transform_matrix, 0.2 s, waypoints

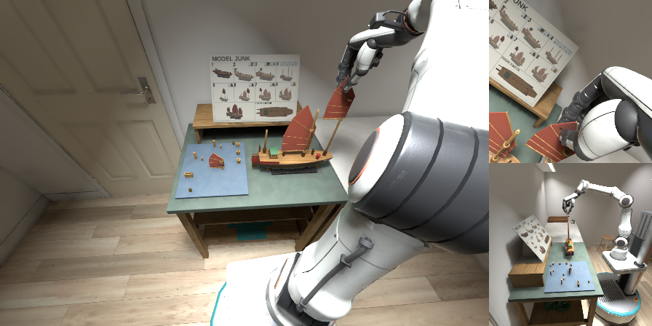R 558 -272 396, 11 0 -99, 99 -4 11, 0, tips 21 56 176, 33 74 177, 8 73 177, -14 61 80, -29 55 76. Base. Head -8 47. Camera 20 144 648, 67 -9 -73, -14 -99 0
matrix: 0.039 0.993 0.113 0.558 0.999 -0.039 0.004 -0.272 0.008 0.113 -0.994 0.396; gripper: 0.000; thumb: 0.021 0.056 0.176; index: 0.033 0.074 0.177; middle: 0.008 0.073 0.177; ring: -0.014 0.061 0.080; little: -0.029 0.055 0.076
base: 0.000 0.000 0.000
head: -0.140 0.822

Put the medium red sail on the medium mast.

matrix: 0.039 0.992 0.116 0.557 0.999 -0.039 0.004 -0.272 0.009 0.116 -0.993 0.389; thumb: 0.025 0.084 0.163; index: 0.030 0.060 0.171; middle: 0.008 0.059 0.169
